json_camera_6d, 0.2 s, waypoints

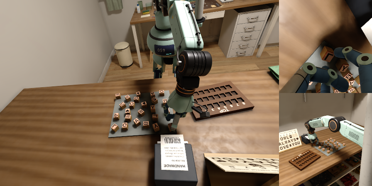R 137 115 564, -8 80 60, -98 5 -19, 39, tips 0 28 103, 23 13 147, -23 13 147. Camera 1356, -17 -71 -68
{"arm": {"position": [0.137, 0.115, 0.564], "rotation": [0.183, 0.604, -0.776, -0.980, 0.052, -0.191], "gripper": 0.039, "thumb": [0.000, 0.028, 0.103], "index": [0.023, 0.013, 0.147], "middle": [-0.023, 0.013, 0.147]}}

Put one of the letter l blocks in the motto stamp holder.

{"arm": {"position": [0.140, 0.128, 0.576], "rotation": [0.184, 0.603, -0.777, -0.980, 0.051, -0.192], "gripper": 0.038, "thumb": [0.000, 0.028, 0.102], "index": [0.024, 0.013, 0.148], "middle": [-0.024, 0.013, 0.148]}}
